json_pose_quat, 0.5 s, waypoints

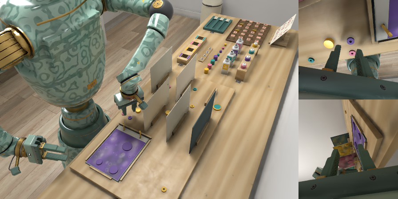R 279 -318 83, 89 42 -17, -15 -9 -98, 40. L 348 -7 59, -18 11 -98, -50 -86 0, 33. Base. Camera 820 -576 813, -39 61 -69, 86 52 -3
{"right": {"position": [0.279, -0.318, 0.083], "rotation": [0.541, -0.650, 0.405, -0.347], "gripper": 0.040}, "left": {"position": [0.348, -0.007, 0.059], "rotation": [0.029, -0.960, 0.259, 0.102], "gripper": 0.033}, "base": [0.000, 0.000, 0.000]}

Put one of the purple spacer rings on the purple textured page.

{"left": {"position": [0.350, -0.010, 0.029], "rotation": [0.029, -0.960, 0.257, 0.104]}}
